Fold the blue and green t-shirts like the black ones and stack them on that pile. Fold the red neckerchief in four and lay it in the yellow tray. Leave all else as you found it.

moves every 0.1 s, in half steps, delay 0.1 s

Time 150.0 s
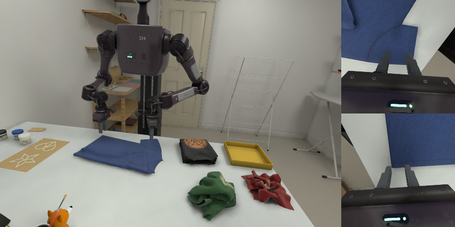C519 R402624497500600500474500404030e382555572 L478624488499600499482501598035e552549530

L507504519501530498500e517494476
L505504518501528498500
L505502518500526500500
L505500518500524500500
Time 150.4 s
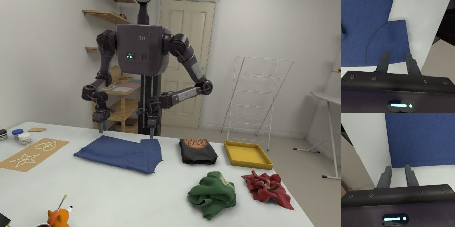C519 R402624497500600500474500404030e383556572 L479625492500600499506501600035e556548523

L506502516501522498500
L505502514500518500500
L503500511500514500500
L502500507502508501500
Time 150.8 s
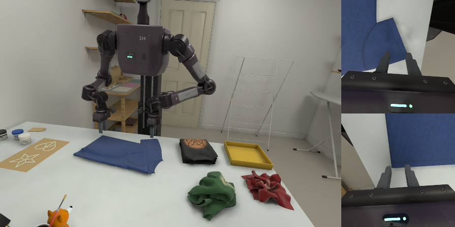C519 R402624497500600500474500404030e383556572 L480625495500600499523501597035e559546518

hold
hold
hold
R500506500 L502506501
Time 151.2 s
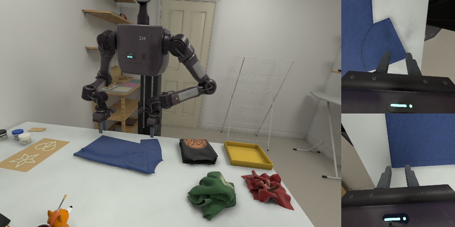C519 R402624497500600500474500404030e383556572 L481625496500600500526500596035e559546518

R500514500 L502514501
R500520500 L502518499
R500524500 L505520497
R502526501 L507522498
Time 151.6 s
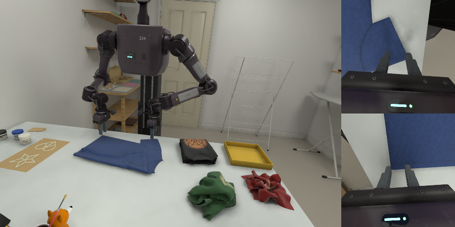C519 R402628497500600500474500404030e376553571 L481628495500600500526500596035e560545514

R499526502 L506522500
R499520502 L507518498
R500516500 L504514499
L502508501
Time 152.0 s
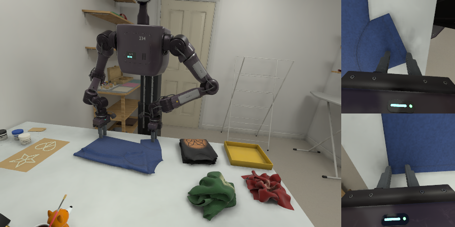C519 R402633497500600500474500404030e371552570 L482633494500600500526500597035e561545511

hold
hold
R499504502500500500495 L501502498499500498494
R500504500500500500490 L501502496499500498490
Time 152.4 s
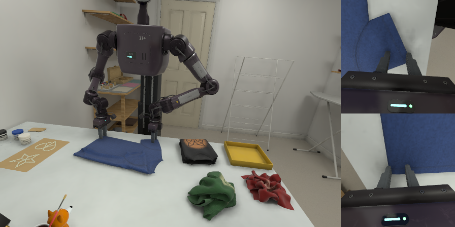C519 R402633497500600499474499404030e370552570 L482633494500600500526500596035e561545510

R499504498 L499502496500500500500
R499504498502500501490 L499502496500500500490
R499504498 L499502496
R499504498501500498492 L499502496500500500495
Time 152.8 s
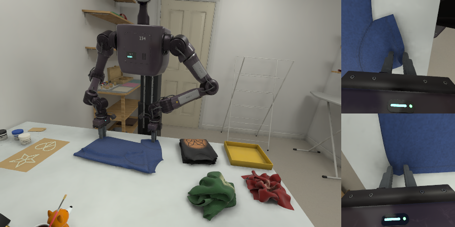C519 R402633496500600499474499404020e371552569 L482633494500600500526500596020e561545511

L499502496
R498502499502500501497 L499502496500500500495
R499502498 L500502494
R499504498500500500497 L500502494500500500497
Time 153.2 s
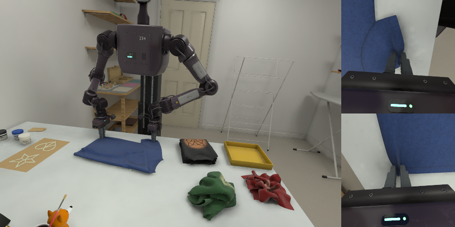C519 R401633495500600500474500403008e372553568 L482633493500600500527500596010e560546511

R499504498 L500502494
R499502498 L499502496498500499495
R497502497 L499502496
R497502497 L499502496500500500500
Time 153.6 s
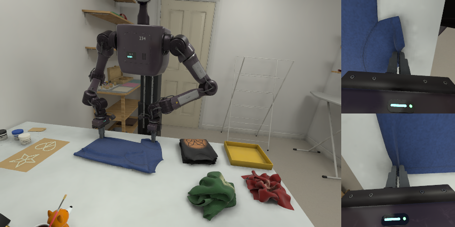C519 R401633494500600499474500403004e372553568 L482633491500600500527500596004e559546511

R499502498
hold
hold
hold
L500502500e496504522
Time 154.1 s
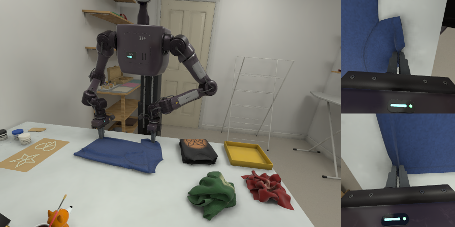C519 R401633494500600500474500403004e372554567 L481633491500600500527500596004e559547511

Le493504548
Le491502556
Le490500551
Le489498547
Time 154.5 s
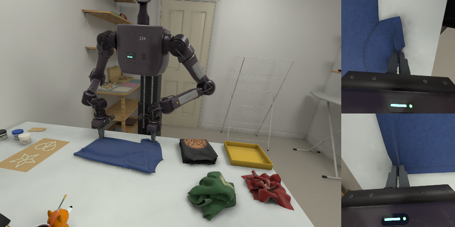C519 R401633494500600500474500403004e372554567 L481633491500600500527500596004e557547523

Le488498544
Le487498540
R499500502 L499494496
R500496500 L496486491
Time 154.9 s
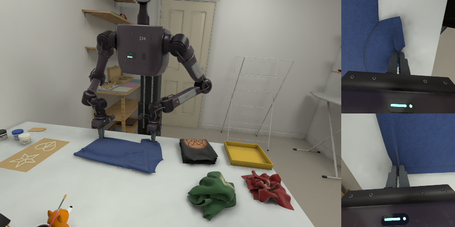C519 R401633494500600500474500403004e372554567 L481633491500600500527500596004e555547531

R499492498 L496478484
R499488496 L496474484
R499488498 L495472482
R499488498 L491470479
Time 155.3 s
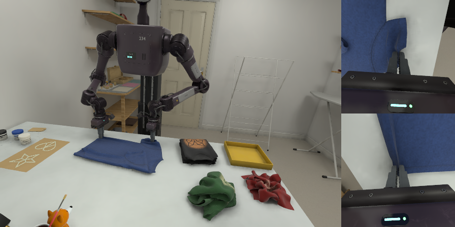C519 R401632493500600500474500403004e374555567 L480629487500600500527500596004e552548535

R498486493 L492468475
R498486491 L491468471
R498486491 L490466468
R498488491e541514495 L491464464
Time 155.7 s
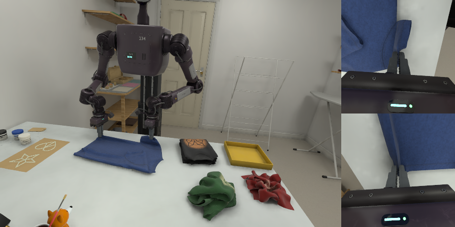C519 R400629491500600500474500403004e380557566 L478621481500600500527500596004e539552542

R497488489 L492462462
R497488489 L490462460
R496486482e558514485 L489464458e446518492
R496488482e579514491 L487466457e451518482
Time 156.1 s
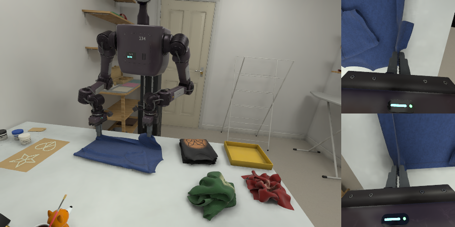C519 R399626489500600500474500403004e387560564 L476614473500600500527500596004e528555544

R497490487e572510488 L489476456
R497492487e550508485 L489488456
R496496482e527504485 L489504458
R495500482 L489520458
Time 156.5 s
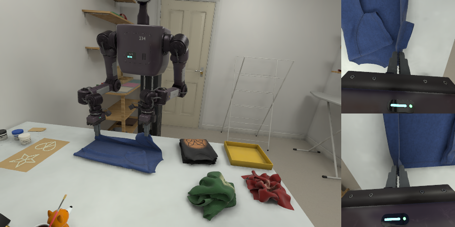C519 R398624485500600500474500403004e402562561 L474609463500600500527500596004e517559539

R495502486 L489530458
R495506486 L490534460
R495508486e483502495 L491534464
R497508489e486500498 L490530468
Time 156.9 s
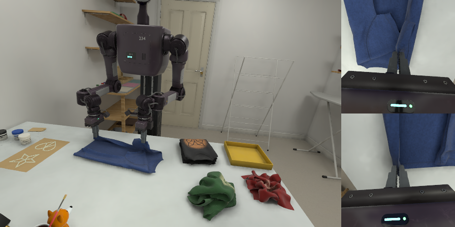C519 R397625481500600500474500403004e402563558 L471615453500600500527500596004e515562530

R498508491e486500498 L491528471
R498508491e483500495 L493526473
R498508493e485500496 L494526476
R498508493e486498498 L494524478
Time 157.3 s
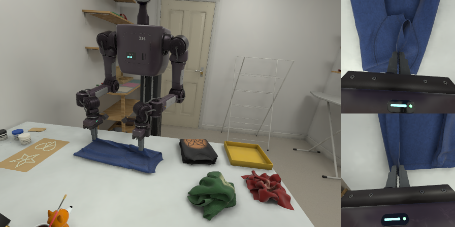C519 R396627478500600500474500403004e399563558 L469622446500600500527500596004e514564522

R500506494 L496522482
R499506496 L498518485
R501504498 L499512489
hold
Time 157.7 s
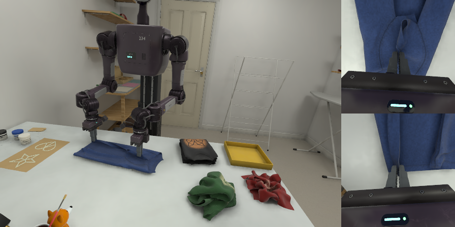C519 R396629477500600500474500403004e395563557 L468627441500600500527500596004e514564516

hold
hold
hold
hold
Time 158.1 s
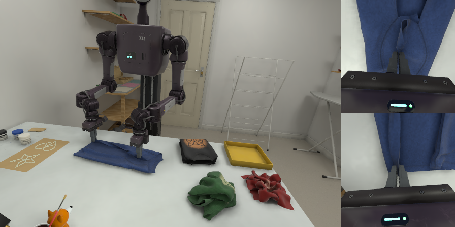C519 R396629477500600500474500403004e395563557 L468628441500600500527500596004e514564516

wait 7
R502500501500500500536 L499498502500500500536
hold
R501498502
hold
hold
hold
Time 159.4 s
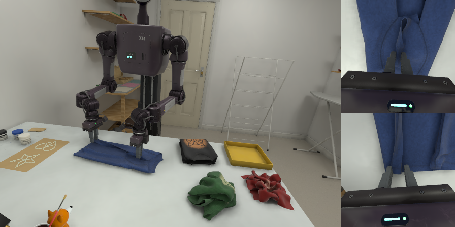C519 R396629477500600500474500403040e395563557 L467627441500600500527500596026e514564516

hold
hold
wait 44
R498500493 L498500491
R495502486 L495500482
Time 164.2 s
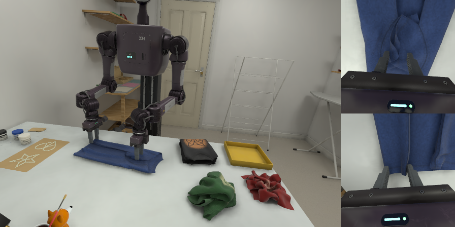C519 R396629477500600500474500403040e395563556 L467627441500600500527500596040e514564515

R495502480 L493500473
R496500476 L492500469
R495498474 L491498464
R491496471 L490498462
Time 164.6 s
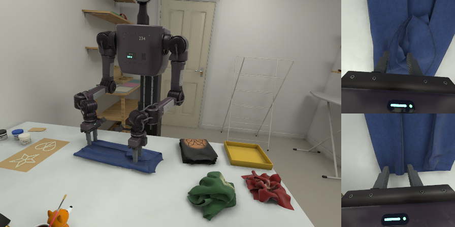C519 R395630472500600500474500403040e395563553 L466628435500600500527500596040e511565511

R493494473500502500500 L489498458
R496492478 L487496455
R497486487500506500500 L490492462500504500500
R499482498500512500500 L491488473500508500500
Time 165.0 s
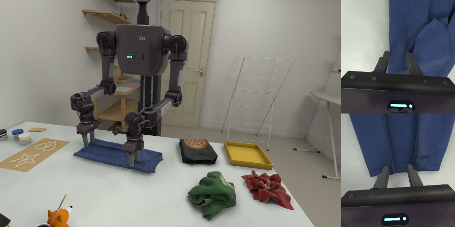C519 R393628466500600500472500404040e398564546 L463627424500600500527500596040e507564500

R501474504498514501500 L489480480498512499500
R501468504498512501500 L487470486498514499500
R499466504500512500500 L486462490500514500500
R499468504502510501500e548496492 L486462492500512500500
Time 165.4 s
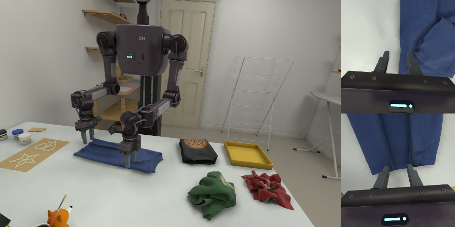C519 R393623466500600499463499407040e408564546 L460622420500600500536500593040e503563497

R499470504500508500500e538496496 L486464496500510500500
R499474504500508500500e531496494 L489468501500508500500
R499484504 L495480503
L499494504500502500500
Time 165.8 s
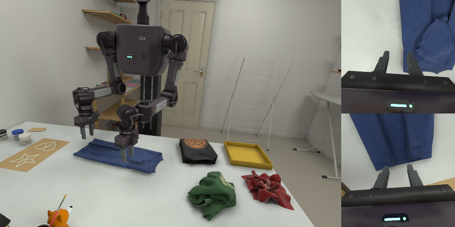C519 R393617466500600500457500410040e414564545 L458616419500600500542500591040e500563496

hold
hold
hold
Re492502506
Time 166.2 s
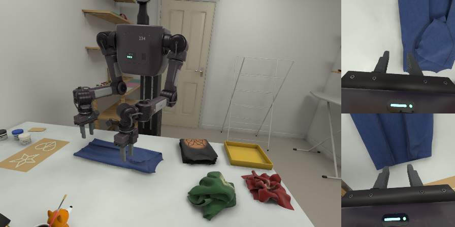C519 R393617467500600500457500410040e415563545 L457615419500600500543500590040e500562496

Re488502513
Re488500513
hold
hold
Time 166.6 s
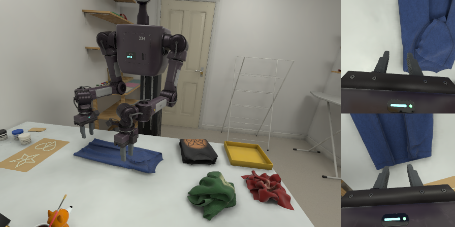C519 R393616467500600500457500410040e413563548 L457615419500600500543500590040e500562496

hold
B500500499
B499503491
B498508478
B497512464
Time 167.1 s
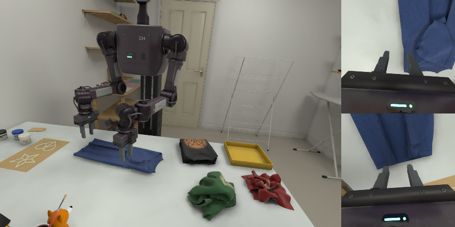C519 R392617468500600500455500411040e414563548 L456615419501600500545500590040e500562496

L504498501 B496516451
B495520441
B495523434
B495524431
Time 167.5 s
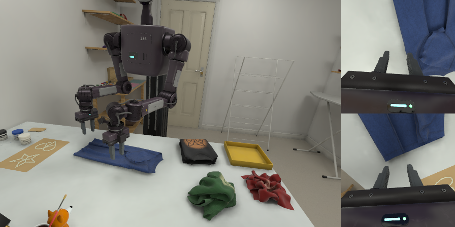C519 R388617481500600500439500420040e425563557 L442615422500600500560500580040e500562488

B495524430
B495523432
B495521437
B496518446
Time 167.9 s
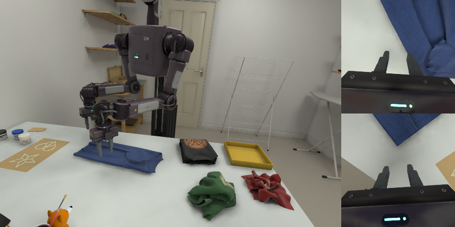C519 R388617495500600500426500433040e436563561 L429615426500600500574500567040e499562482

B497515457
B498511470
B498505483
hold
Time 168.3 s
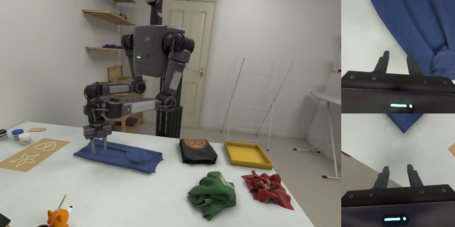C519 R389616503500600500418500443040e446563564 L421615430500600500582500557040e496562477

hold
hold
R502498501
hold
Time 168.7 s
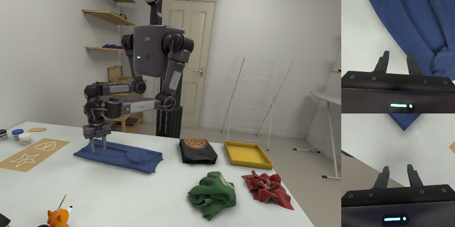C519 R388617504500600500418500443040e446563565 L421615431500600500582500557040e496562477

hold
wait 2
R500498500
R498496491498502501500
R496490476495504505500
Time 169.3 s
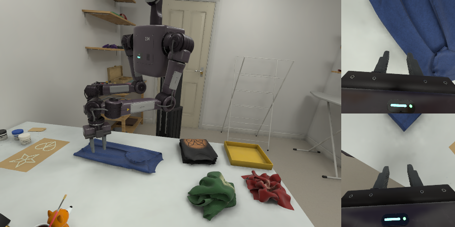C519 R388616504500600500418500443040e446563564 L421615431500600500582500557040e496562477

R494484461492506506500
R494476446487506509500
R496470432483508510500e461504491
R498466423481512509500e454504485
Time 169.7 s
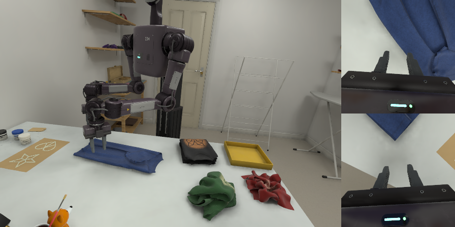C519 R387613495495600494416493446040e442564565 L421615431500600500582500557040e496562477

R502462416477514508500e447502488
R509460413476514506500e441500490
R519460414476514504500e436496491
R528464421475514501500e430492491
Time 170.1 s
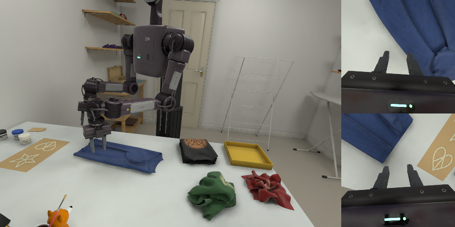C519 R387605477488597478412479457040e430565563 L421615431500600500582500557040e496562477

R534470428476514498500e428490491
R539480442479514492500e428484491
R541490455484516489500e426478490
R541500472489516487500e425474492
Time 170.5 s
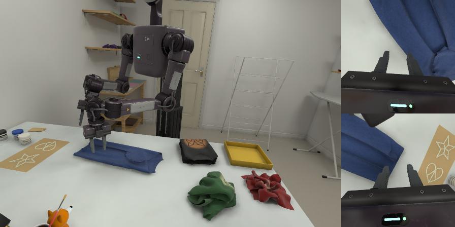C519 R394599460486592464408474471040e415562561 L421615431500600500582500557040e496563477

R538512490492518485500e429472495
R532524505498520483500e432470498
R524532519503522482500e436466499
R514536531504524485500e437464502
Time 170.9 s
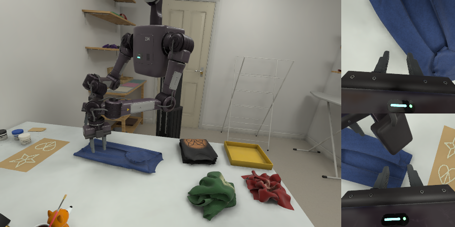C519 R402602457490591461402483486040e399556560 L421615431500600500582500557040e497562477

R503540540508524486500e443466503
R496538546512524487500e452466501
R491536549512524487500e460466503
R488534551511524489500e464468505
